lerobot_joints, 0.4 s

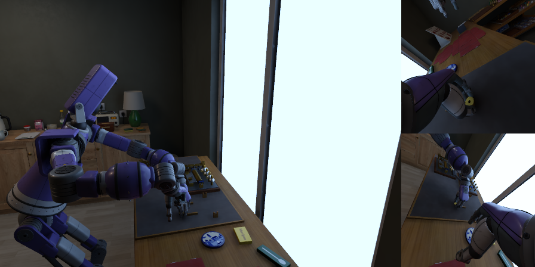R joints 116 82 -88 83 122 -71 -63, 471 -430 205, 0 0 -100, 54 84 0, 47, tips 15 4 124, 15 89 126, 7 43 74, -10 40 66. L joints 93 -5 -82 47 88 -50 -38, 546 -178 30, 0 0 -100, -15 99 0, 18, tips 15 -28 124, 24 -61 126, 6 -60 126, -10 -41 58. Torso joints 418. Base. Camera 341 -1270 748, 26 93 -27, 96 -27 0
{"right_j1.pos": 115.6, "right_j2.pos": 82.3, "right_j3.pos": -88.3, "right_j4.pos": 82.7, "right_j5.pos": 121.8, "right_j6.pos": -70.8, "right_j7.pos": -62.5, "right_grip.pos": 49, "right_thumb_x.pos": 15.0, "right_thumb_y.pos": 4.0, "right_thumb_z.pos": 124.3, "right_index_x.pos": 15.1, "right_index_y.pos": 89.3, "right_index_z.pos": 125.6, "right_middle_x.pos": 6.5, "right_middle_y.pos": 43.3, "right_middle_z.pos": 74.1, "right_ring_x.pos": -9.9, "right_ring_y.pos": 40.2, "right_ring_z.pos": 65.7, "left_j1.pos": 93.5, "left_j2.pos": -5.1, "left_j3.pos": -82.3, "left_j4.pos": 47.4, "left_j5.pos": 87.9, "left_j6.pos": -49.8, "left_j7.pos": -38.0, "left_grip.pos": 19, "left_thumb_x.pos": 15.3, "left_thumb_y.pos": -27.8, "left_thumb_z.pos": 124.5, "left_index_x.pos": 24.1, "left_index_y.pos": -61.0, "left_index_z.pos": 125.5, "left_middle_x.pos": 6.1, "left_middle_y.pos": -60.4, "left_middle_z.pos": 125.5, "left_ring_x.pos": -9.7, "left_ring_y.pos": -40.7, "left_ring_z.pos": 58.4, "t1.pos": 418.3, "forward.pos": 0.0, "left.pos": 0.0, "turn_left.pos": 0.0}

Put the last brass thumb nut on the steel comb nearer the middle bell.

{"right_j1.pos": 115.6, "right_j2.pos": 82.3, "right_j3.pos": -88.3, "right_j4.pos": 82.7, "right_j5.pos": 121.8, "right_j6.pos": -70.8, "right_j7.pos": -62.5, "right_grip.pos": 49, "right_thumb_x.pos": 14.9, "right_thumb_y.pos": 4.6, "right_thumb_z.pos": 124.2, "right_index_x.pos": 15.2, "right_index_y.pos": 89.5, "right_index_z.pos": 125.6, "right_middle_x.pos": 6.6, "right_middle_y.pos": 43.3, "right_middle_z.pos": 74.2, "right_ring_x.pos": -9.9, "right_ring_y.pos": 40.2, "right_ring_z.pos": 65.8, "left_j1.pos": 97.4, "left_j2.pos": -2.9, "left_j3.pos": -83.5, "left_j4.pos": 53.0, "left_j5.pos": 88.9, "left_j6.pos": -51.4, "left_j7.pos": -33.0, "left_grip.pos": 3, "left_thumb_x.pos": 16.2, "left_thumb_y.pos": -41.8, "left_thumb_z.pos": 120.6, "left_index_x.pos": 23.1, "left_index_y.pos": -55.9, "left_index_z.pos": 123.5, "left_middle_x.pos": 5.6, "left_middle_y.pos": -52.5, "left_middle_z.pos": 122.5, "left_ring_x.pos": -9.7, "left_ring_y.pos": -41.5, "left_ring_z.pos": 57.1, "t1.pos": 418.5, "forward.pos": 0.0, "left.pos": 0.0, "turn_left.pos": 0.0}
